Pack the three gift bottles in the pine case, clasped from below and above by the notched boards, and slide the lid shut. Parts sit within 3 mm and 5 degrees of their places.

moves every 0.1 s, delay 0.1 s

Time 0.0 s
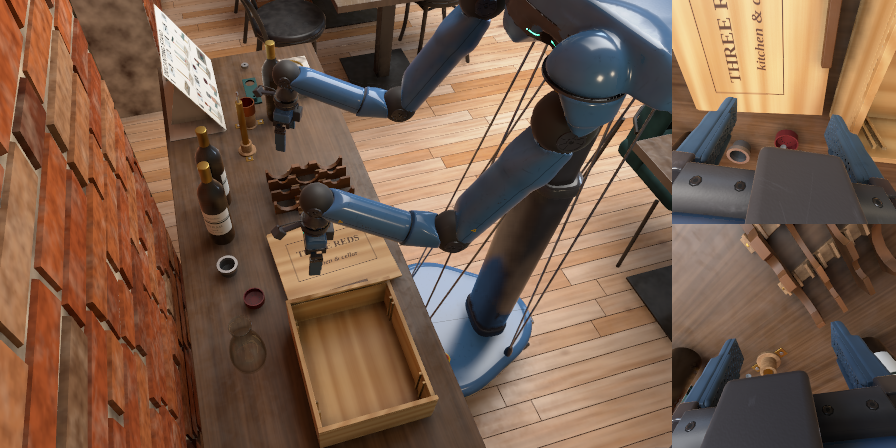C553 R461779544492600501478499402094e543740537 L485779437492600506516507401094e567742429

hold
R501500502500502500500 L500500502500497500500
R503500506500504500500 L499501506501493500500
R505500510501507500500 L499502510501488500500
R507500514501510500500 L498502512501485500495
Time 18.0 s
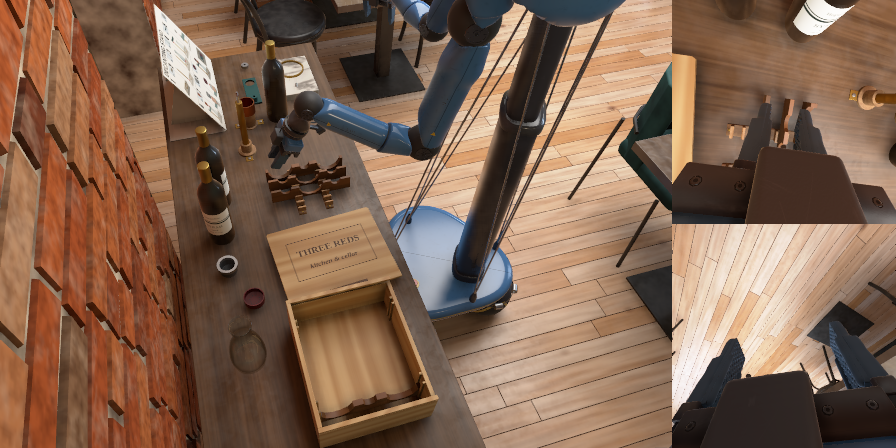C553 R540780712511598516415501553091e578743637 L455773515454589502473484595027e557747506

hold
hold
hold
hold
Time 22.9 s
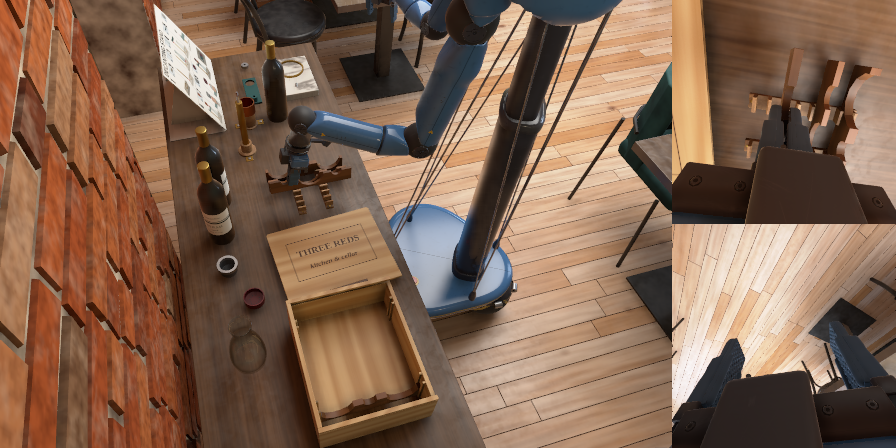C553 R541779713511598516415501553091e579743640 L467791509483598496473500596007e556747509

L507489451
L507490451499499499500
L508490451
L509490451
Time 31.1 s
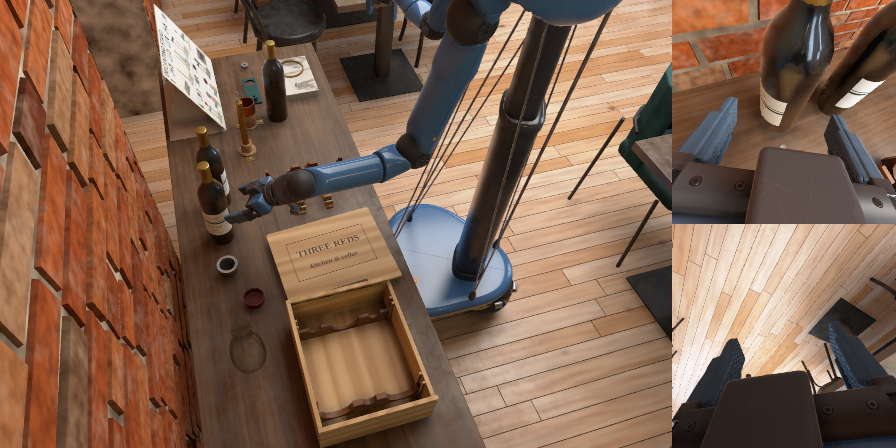C553 R541779713511598516415501553091e579743640 L432776475421557520524500597093e550745498

hold
hold
hold
L493505502
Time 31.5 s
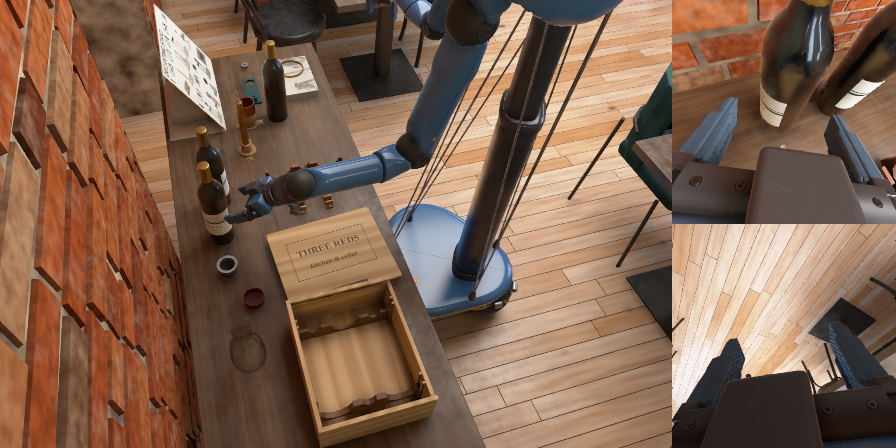C553 R541779713511598516415501553091e579743640 L431775475420557520524500597093e550745498

L485511505
L479515507
L477517507
L477516506
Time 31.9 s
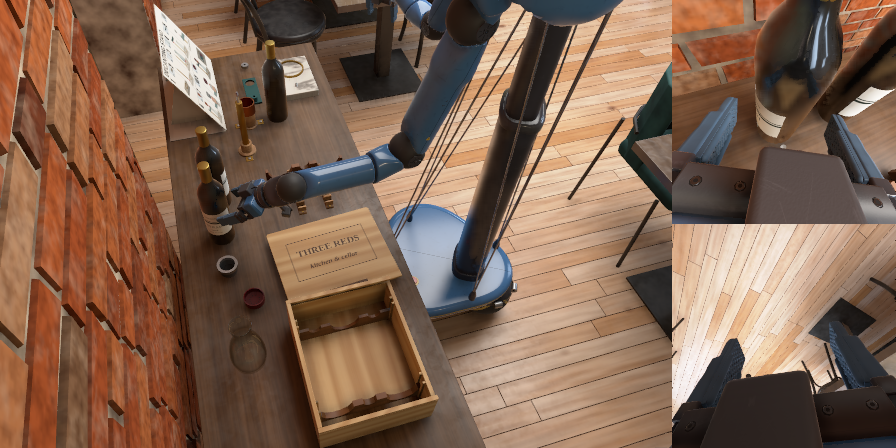C553 R541779713511598516415501553091e579743640 L424781477420557520524500597093e546744497

L479515506
L484512505
L489508503
L495504501
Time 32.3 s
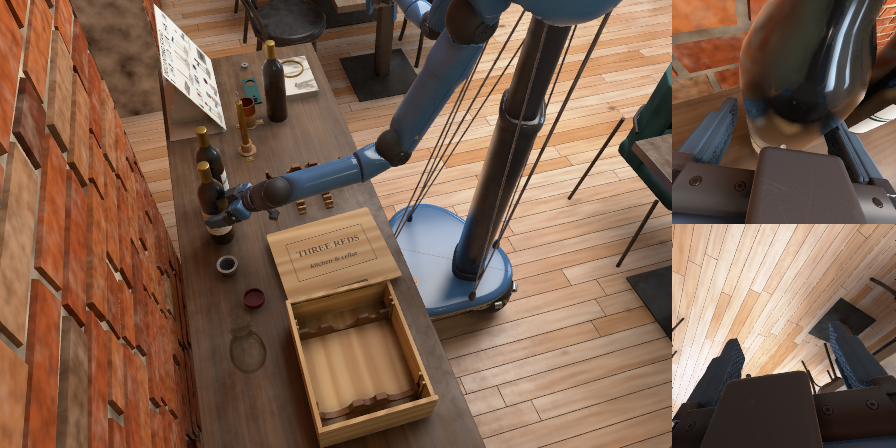C553 R541779713511598516415501553091e579743640 L416787479420557520524500597093e537741495

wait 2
L501500500500500500460
L500500500500500500460
L500500500500500500460
L500499500
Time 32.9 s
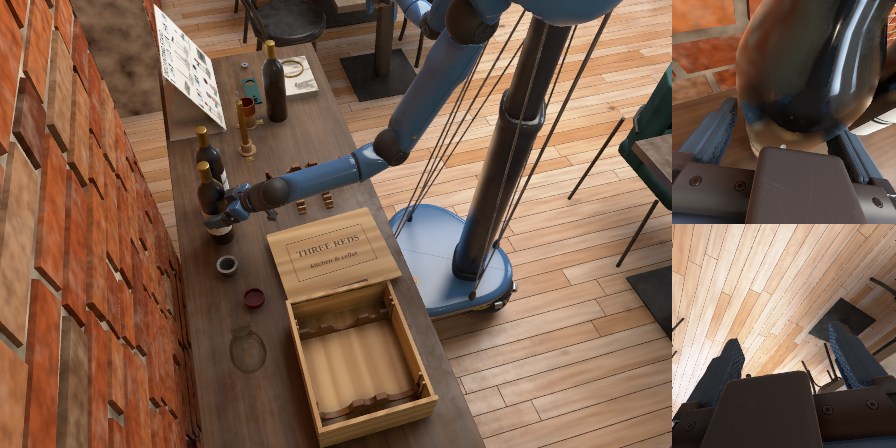C553 R541779713511598516415501553091e579743640 L415788479420557520524500597093e536740495

L500499500500500500460
L500499500500500500490
L500498500500500500490
L500493500500500500490
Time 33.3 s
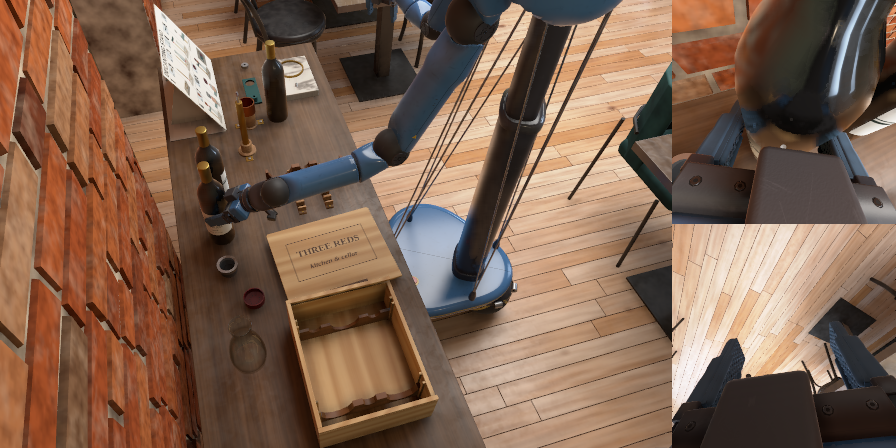C553 R541779713511598516415501553091e579743640 L415788479420557520524500597074e536740495

L500485500
L500476499
L500471499
L502473500
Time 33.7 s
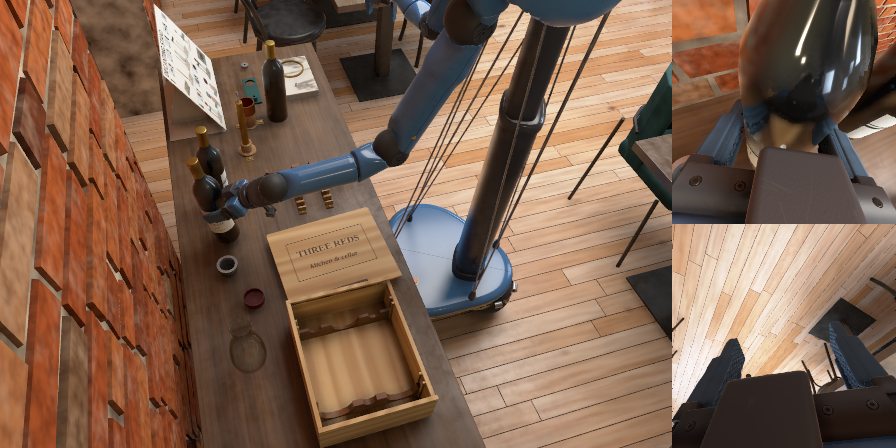C553 R540779712511598516415501553091e579743640 L415783479421558520524500597074e536740495

L502478500
L502487500
hold
L501496500
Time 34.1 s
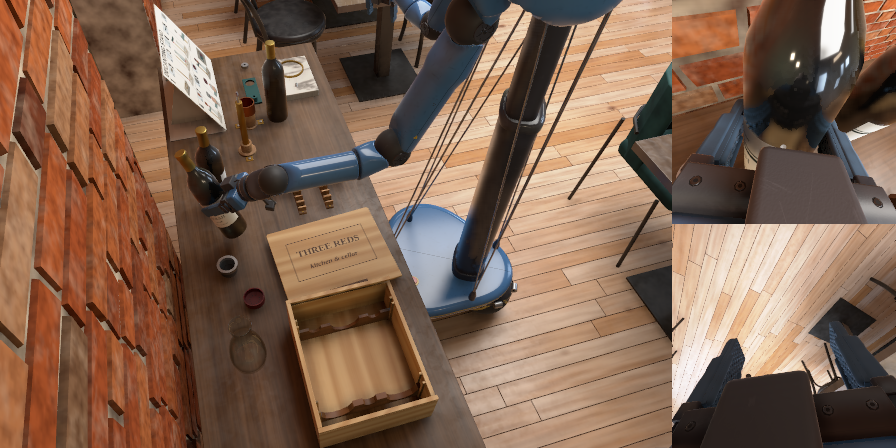C553 R541779713511598516415501553091e579743640 L415777479421558520524500597074e537740495

hold
hold
hold
L503494501
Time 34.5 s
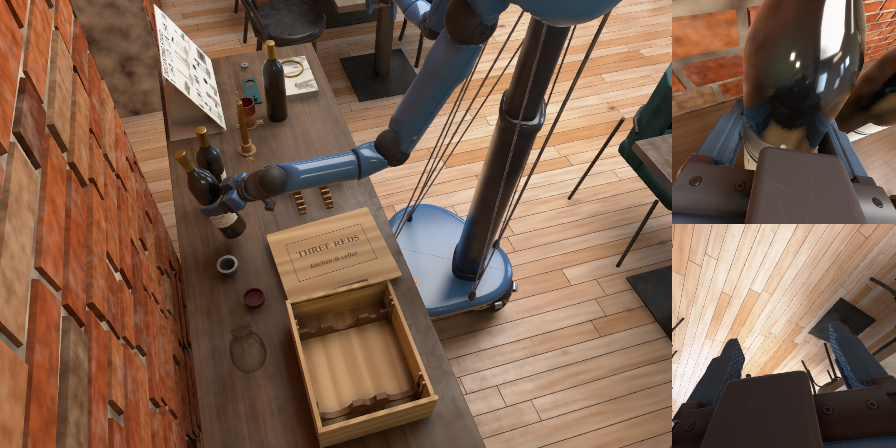C553 R541779712511598516415501553091e579743640 L415777479421558520524500597073e537740495

L503493502
hold
hold
hold
L500504500
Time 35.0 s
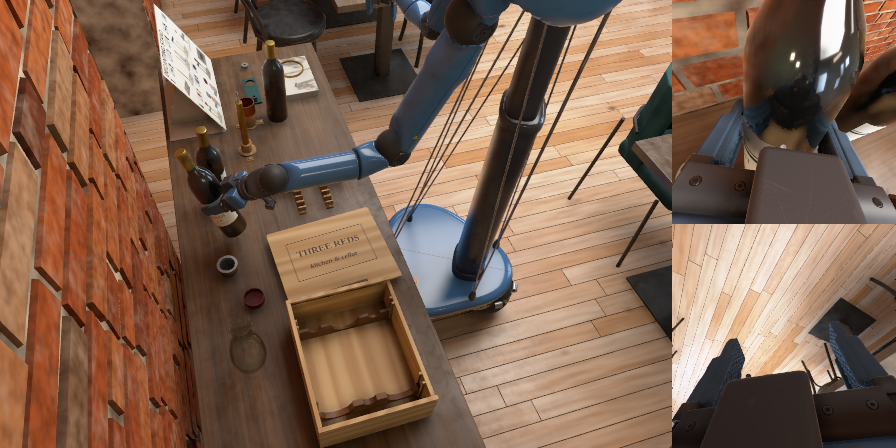C553 R541779712511598516415501553091e579743640 L415776480421558520524500597073e537741496

L497513501
L497515502
L497512501
L500509501
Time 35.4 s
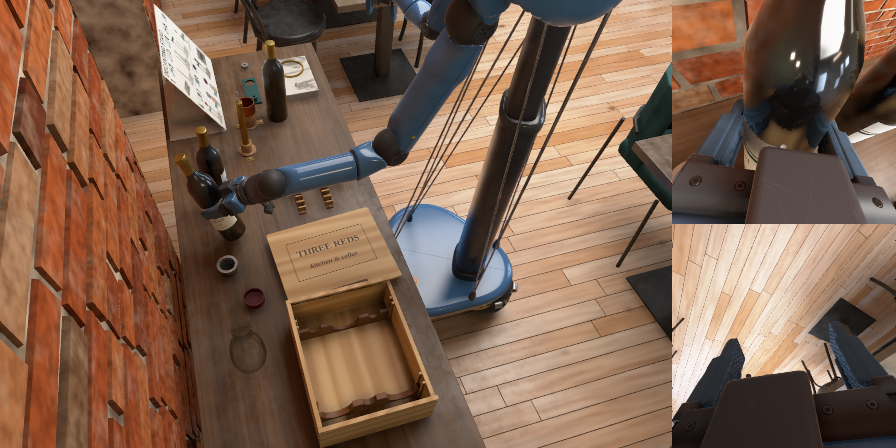C553 R541779712511598516415501553091e579743640 L413782480421557520524500597073e535740495

L502505501500500501500
L505500500500500503500
L508498499501500505500
L510499498502500507500
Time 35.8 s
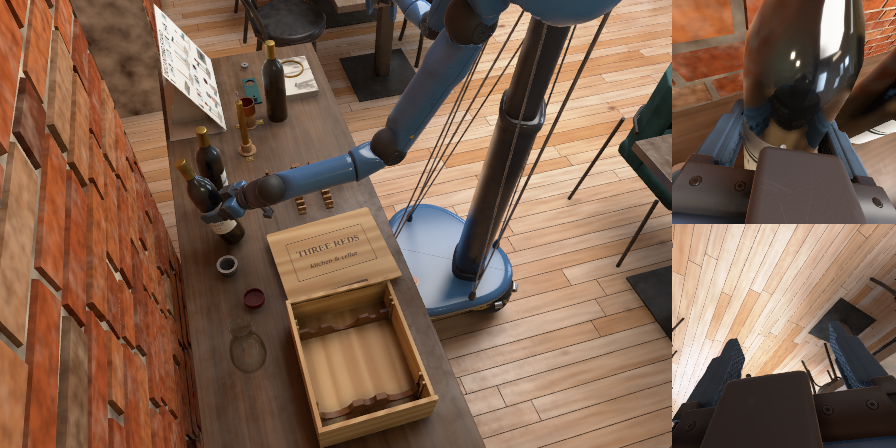C553 R541779713511598516415501553091e579743640 L413785480420556520524500597073e535739495

L510499498502500507500
L510499498502500507500
L509499498502500507500
L508500499502500507500
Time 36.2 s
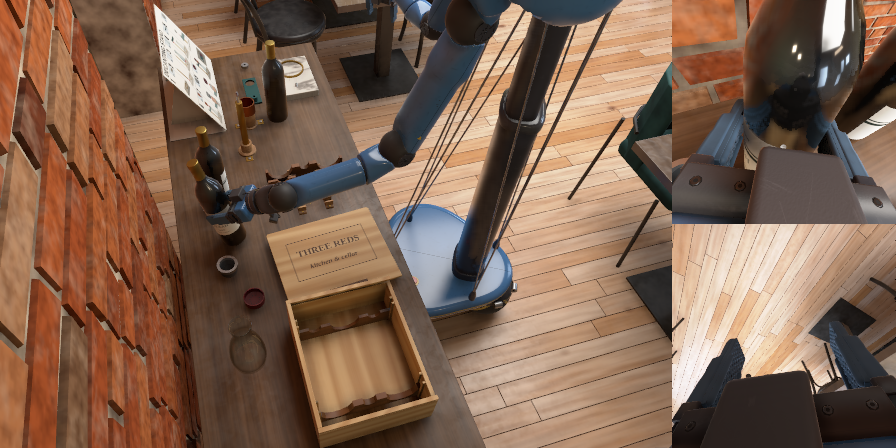C553 R541779713511598516415501553091e579743640 L417785479414546521524500597073e540742496

L508500499502500506500
L508500499501500506500
L507500499501500505500
L505500498502500504500
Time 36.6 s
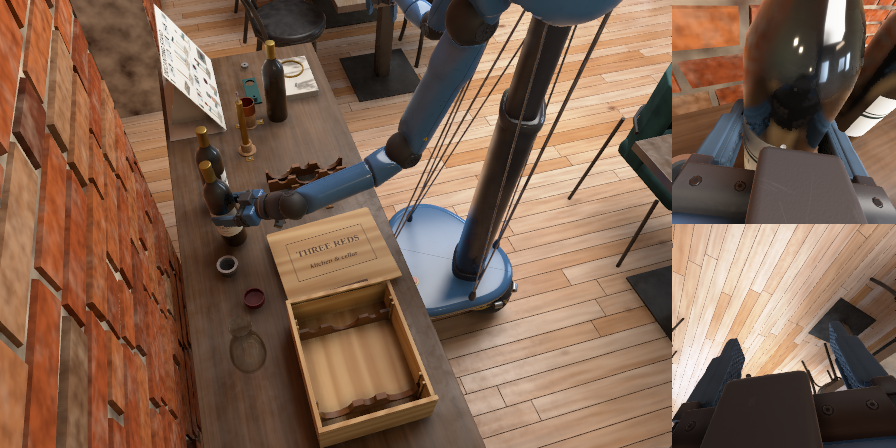C553 R541779713511598516415501553091e579743640 L420785478409536522524501597073e544743496

L504500498502500504500
L504500499501500504500
L504500500500500503500
L504500500500500503500
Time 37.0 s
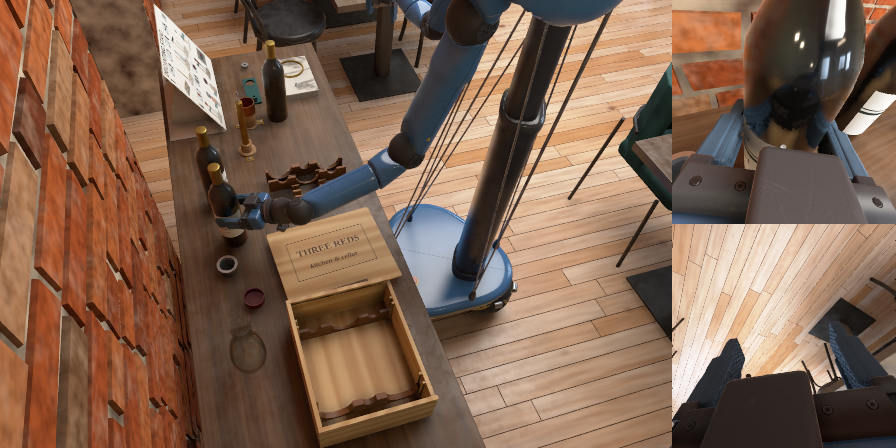C553 R541779713511598516415501553091e579743640 L422785478407529523524500597073e546744496

L504500499501500503500
hold
hold
hold
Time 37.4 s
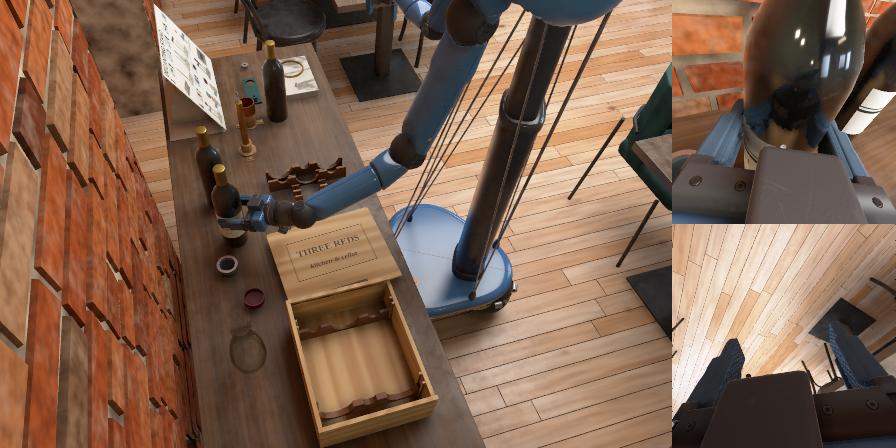C553 R541779713511598516415501553091e579743640 L423786477406525523524500597073e547744496

hold
L501498500
hold
hold
hold
L500499500500500500520
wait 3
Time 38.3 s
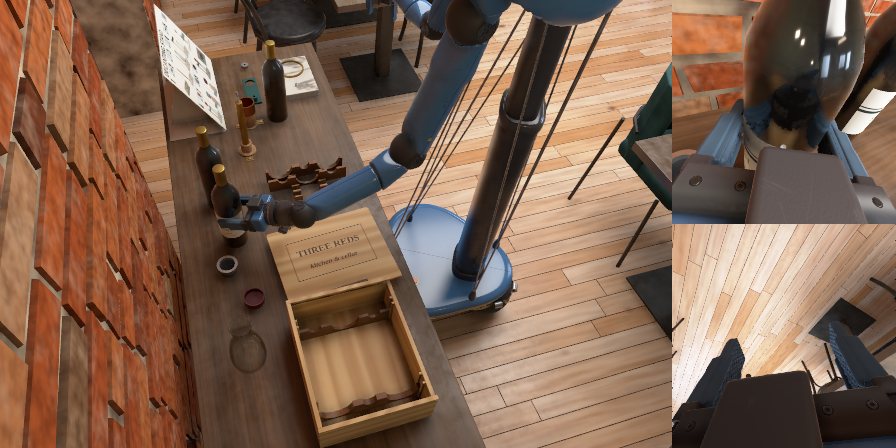C553 R541779713511598516415501553091e579743640 L423786477406525523524500597073e547744496

L501500500
hold
L502502500
L506506499
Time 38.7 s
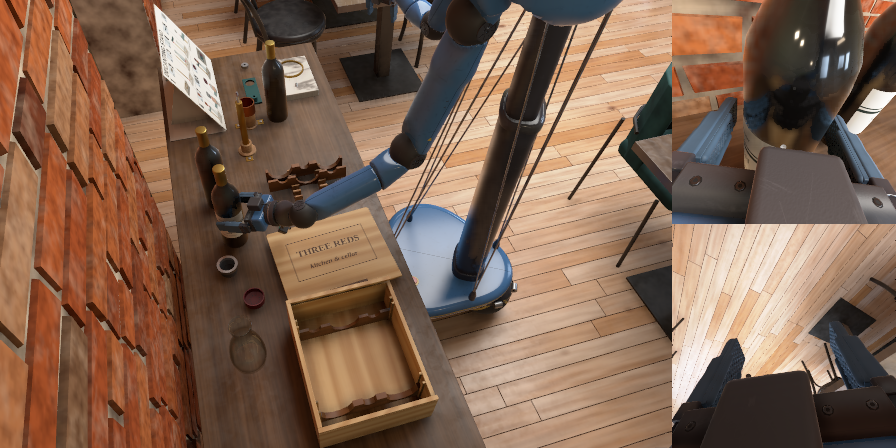C553 R541779713511598516415501553091e579743640 L423785477406525523524500597093e547744496

L508508499
L505505500
hold
hold
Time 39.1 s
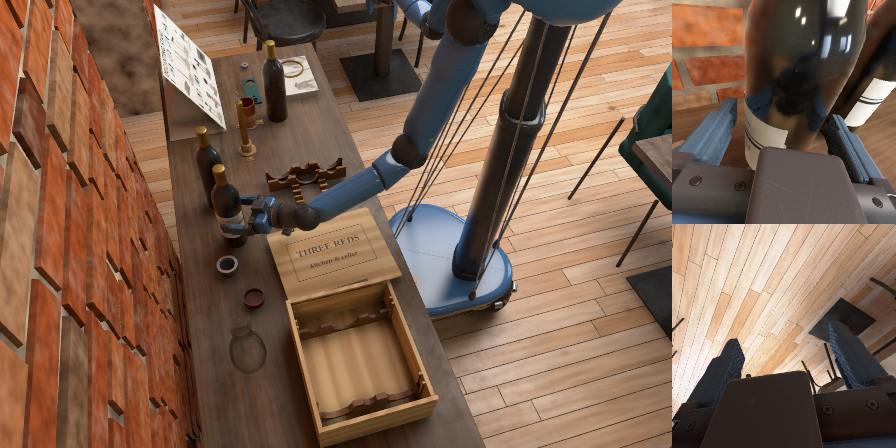C553 R541779713511598516415501553091e579743640 L426788477406525523524500597093e548745497

L500500500499500499460
L500499500499500499460
L500499500500500500460
hold
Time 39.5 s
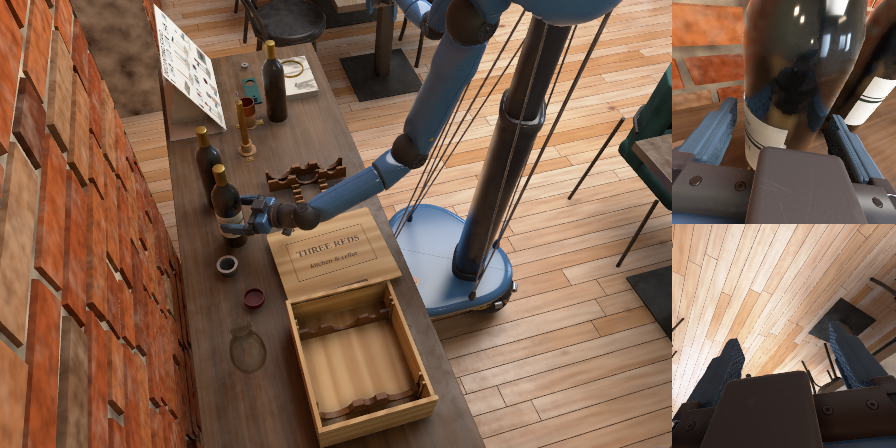C553 R541779713511598516415501553091e579743640 L426788477406526523524501597093e548745497

hold
L500500500500500500460
L501500501500500500490
L501500501500500500490
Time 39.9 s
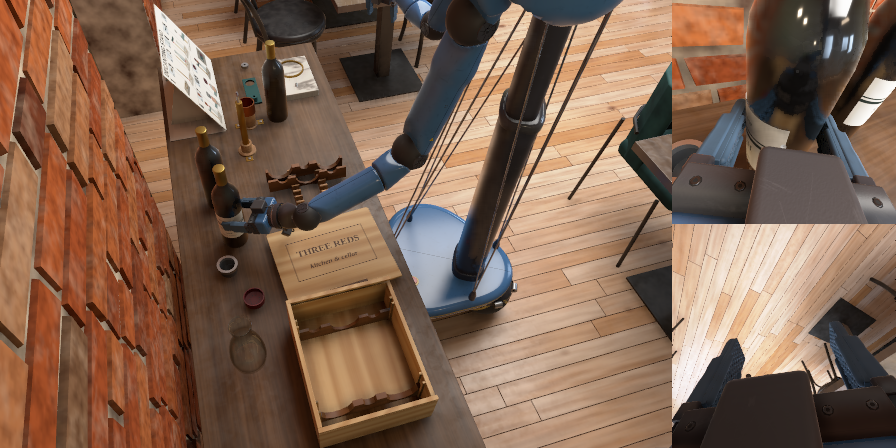C553 R541779712511598516415501553091e579743640 L426788477406526523524500597073e548745496

L501498501500501500490
L501492501
L501484501500500500500
L500475500
L500471500
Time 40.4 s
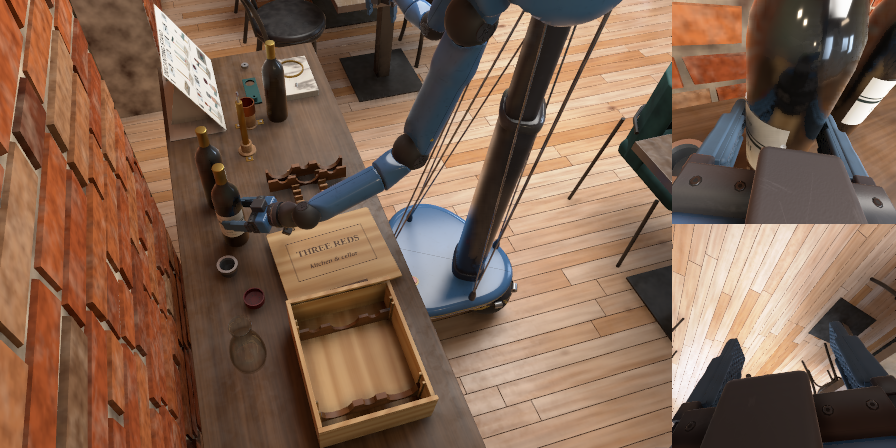C553 R541779712511598516415501553091e579743640 L426787477407528523524500597073e549745497

L502473500
L502480500
L501489500
hold
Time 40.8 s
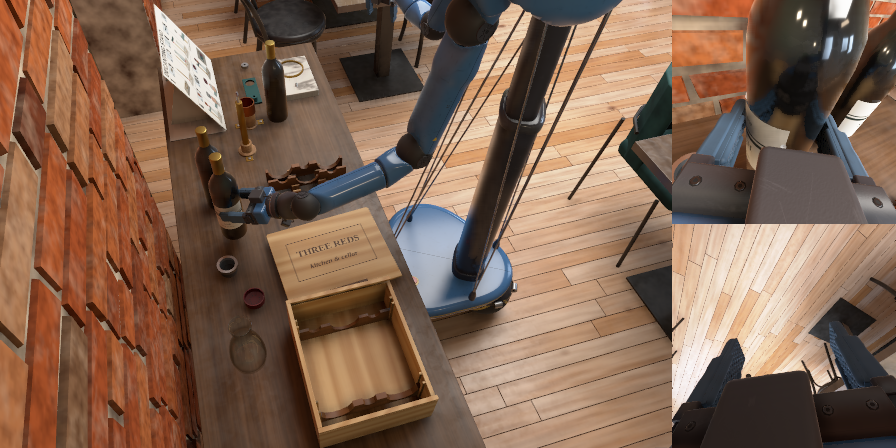C553 R541779713511598516415501553091e579743640 L426778477407527523524500597073e551746498

hold
hold
L502495500
hold
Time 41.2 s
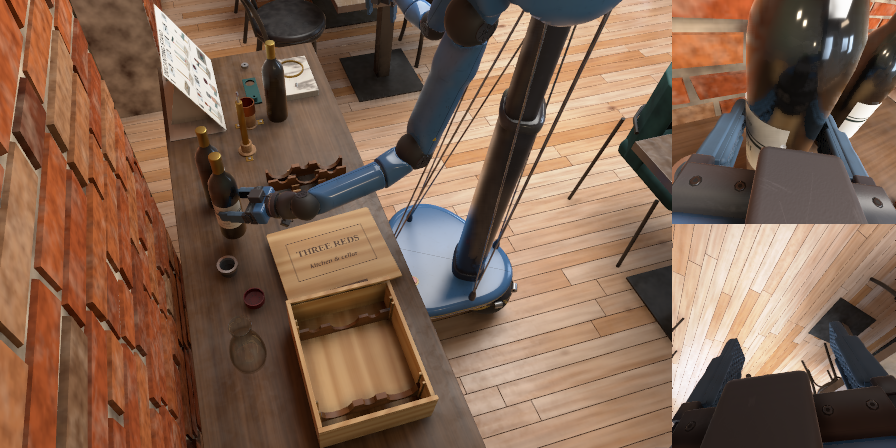C553 R541779712511598516415501553091e579743640 L425777477407527523524500597073e551746498

hold
hold
L501498500500500501521
hold
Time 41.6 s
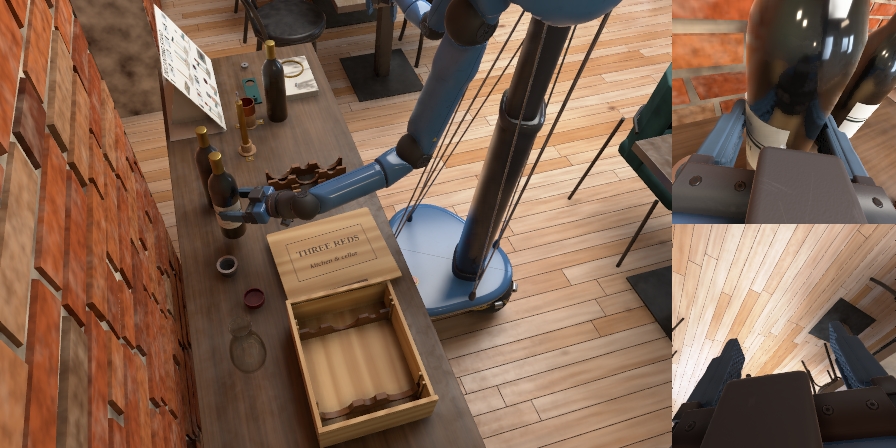C553 R541779712511598516415501553091e579743640 L426777477407527523524500597073e551746498

hold
hold
hold
hold
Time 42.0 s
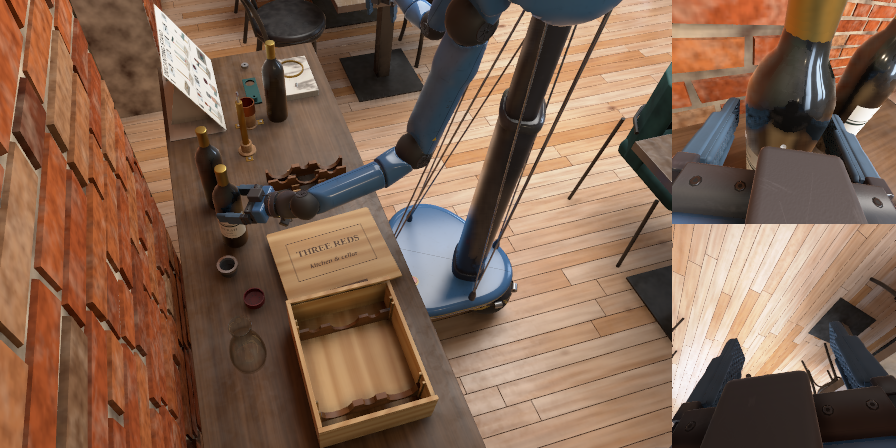C553 R541779713511598516415501553091e579743640 L425776477406526523524501597094e551745498

hold
L503500497500503500500
L508498493500506500500
L514495488500509500500
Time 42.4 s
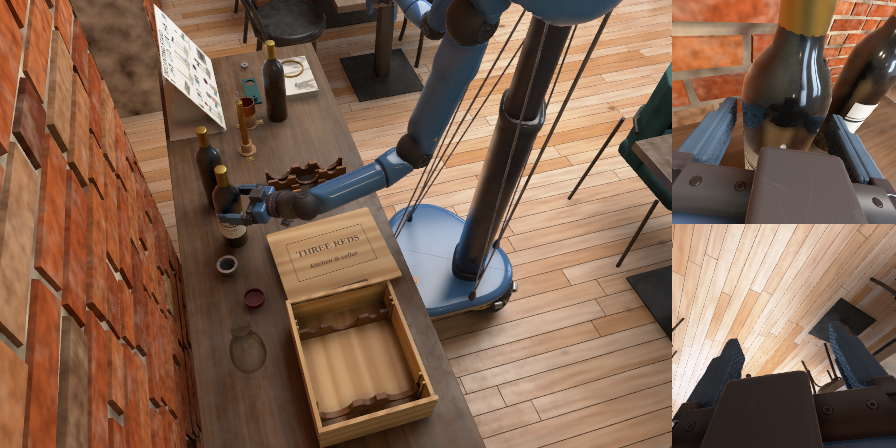C553 R541779713511598516415501553091e579743640 L426777477407526525526501597094e551746498

L519493485500513500500
L522491482500515500500
L524491481501516500500
L522492483500515500500
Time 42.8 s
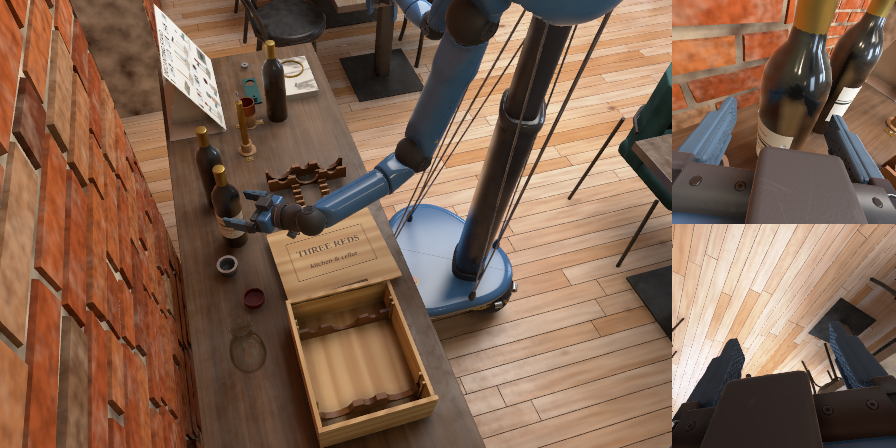C553 R541779713511598516415501553091e579743640 L434774470412526541542501591094e550744492

L519494485500513499500
L512496491500510499500
L504497498500507500500
hold
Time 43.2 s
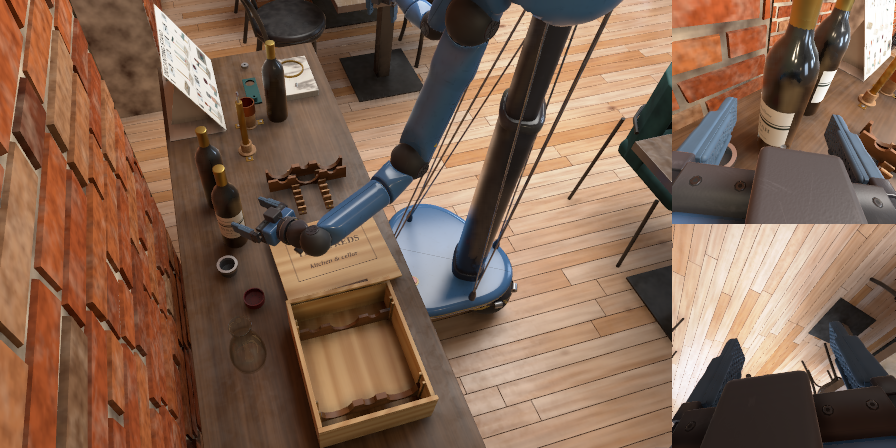C553 R541779713511598516415501553091e579743640 L442771464422526557559500581094e546741484

L499500501500501500500
hold
hold
hold
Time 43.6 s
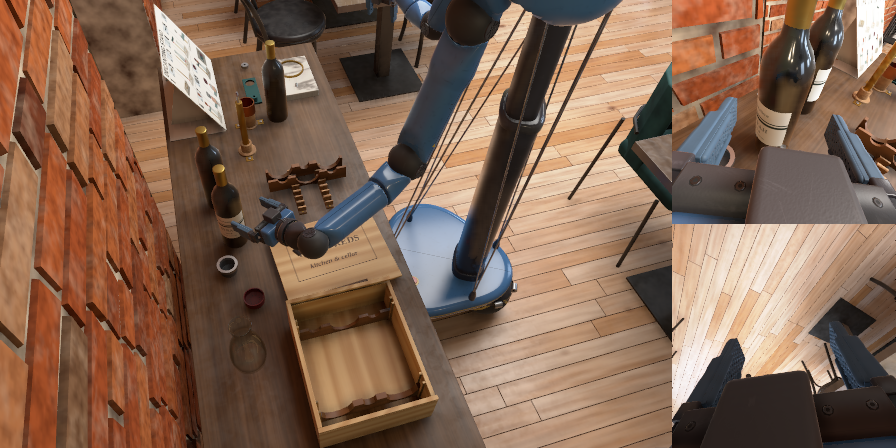C553 R541779713511598516415501553091e579743640 L442771465424526559561500579094e545741483

hold
L500500500
L499502500
hold
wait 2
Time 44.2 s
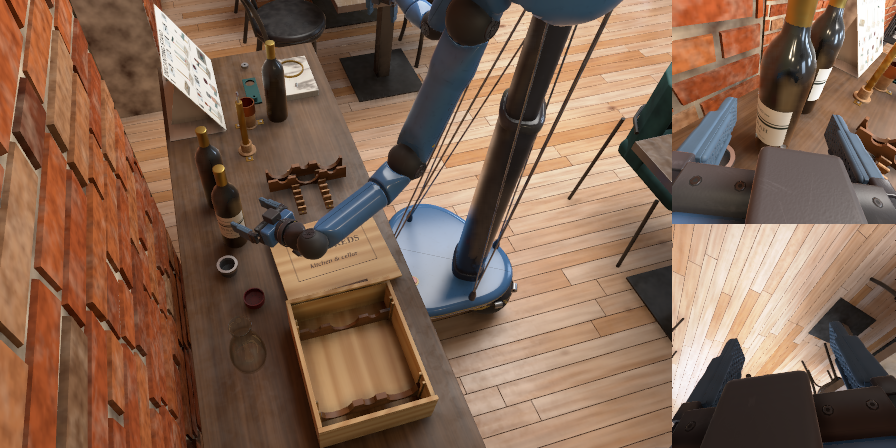C553 R541779713511598516415501553091e579743640 L442771465424526559561500579094e544740483

L500500499498501498500
L499501498496502496500
L498502498494502493500
L499503499493503491500
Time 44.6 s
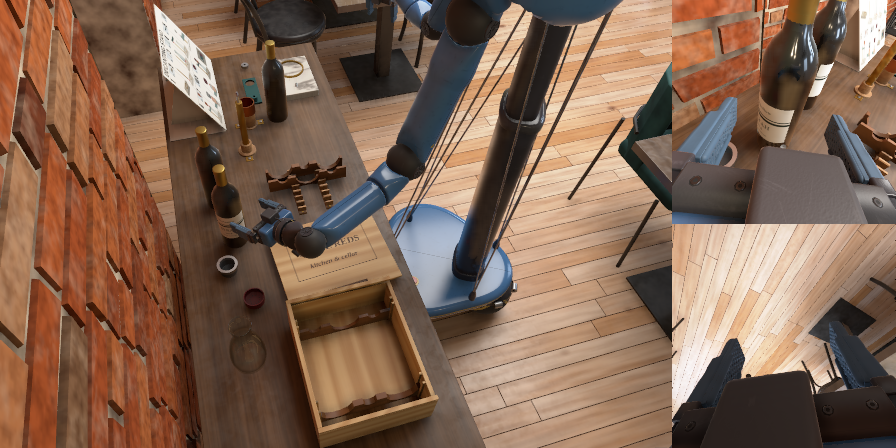C553 R541779713511598516415501553091e579743640 L441772464426532559563501578094e544740482

L499503499492504490500
L499503498491504490500
L499502498492503491500
L499503500493503492500
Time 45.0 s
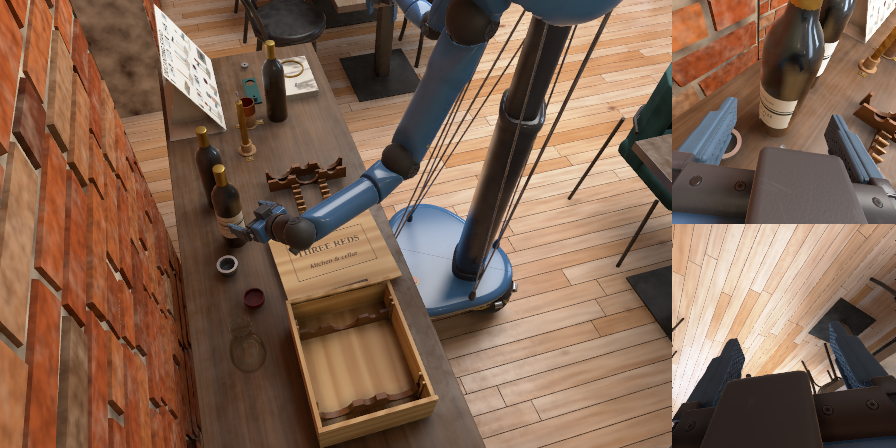C553 R541779713511598516415501553091e579743640 L441773463435549558567501574094e540738481

L496504502495502495500
L495504504497501497500
L497503503
L499501501
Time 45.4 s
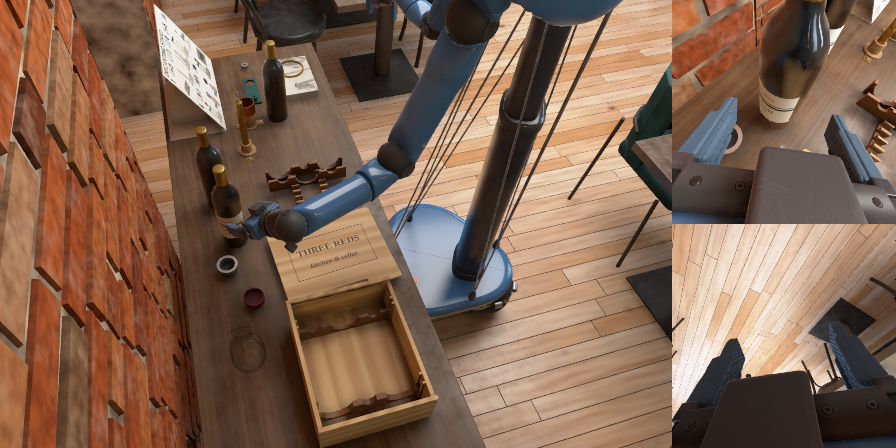C553 R541779713511598516415501553091e579743640 L439775464440557556569500573094e537737481

hold
hold
L495505505
L489511511
L484515515
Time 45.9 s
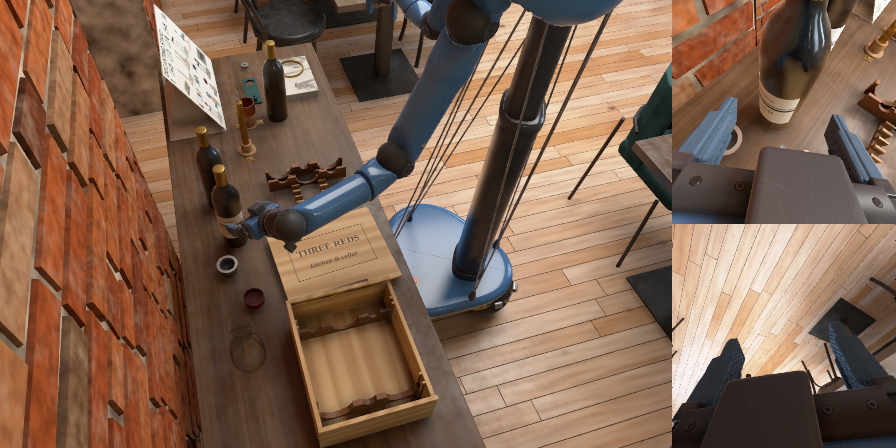C553 R541779713511598516415501553091e579743640 L438776465440557556569500573094e536737481

L481517518
L482517518
L485515515500500499500
L488511512
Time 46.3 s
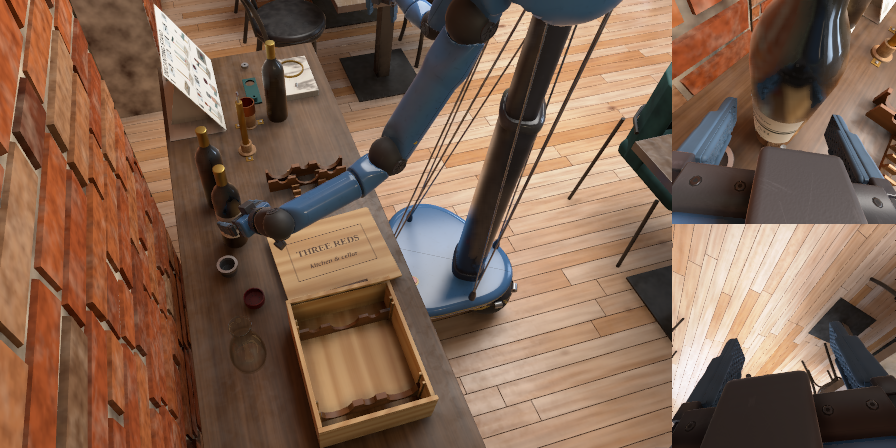C553 R541779713511598516415501553091e579743640 L431783473441557557569500572094e532735482

L492508508
L496504504
L499501501
hold
